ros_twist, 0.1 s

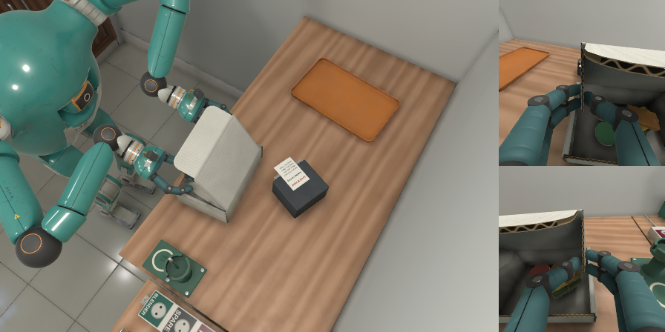R 569 -116 948, 92 -1 -40, -2 -100 -3, 4, tips 0 -9 146, 12 12 147, -12 12 147. L 590 86 943, 92 2 -40, 3 -100 2, 0, tips 0 9 145, 12 -7 146, -12 -7 146. Base. Camera 889 -422 1904, -18 39 -90, 92 40 -1

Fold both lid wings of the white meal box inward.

right_twist: {linear: {x: -0.049, y: -0.094, z: 0.087}, angular: {x: 0.22, y: 0.09, z: -0.26}}
right_gripper: {position: 0.021}
right_thumb: {thumb_x: 0.000, thumb_y: -0.088, thumb_z: 0.010}
right_index: {index_x: 0.000, index_y: 0.099, index_z: 0.001}
right_middle: {middle_x: 0.000, middle_y: 0.092, middle_z: 0.002}
left_twist: {linear: {x: 0.000, y: 0.000, z: 0.000}, angular: {x: 0.00, y: 0.00, z: 0.00}}
left_gripper: {position: 0.000}
left_thumb: {thumb_x: 0.000, thumb_y: 0.000, thumb_z: 0.000}
left_index: {index_x: 0.000, index_y: 0.000, index_z: 0.000}
left_middle: {middle_x: 0.000, middle_y: 0.000, middle_z: 0.000}
cmd_vel: {linear: {x: 0.000, y: 0.000}, angular: {z: 0.00}}
